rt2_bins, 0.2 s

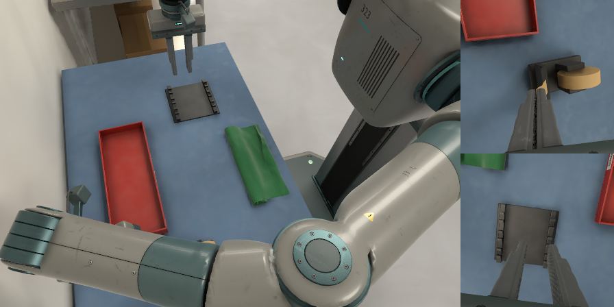R 512 -232 174, 0 0 -100, 100 0 0, 30. L 693 245 121, -35 -1 -94, -94 -4 35, 2. Base. Camera 606 428 756, -20 -51 -84, -95 30 5

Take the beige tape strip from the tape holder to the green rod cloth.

0 128 128 128 128 128 128 196 120 128 135 128 127 128 255 128 128 128
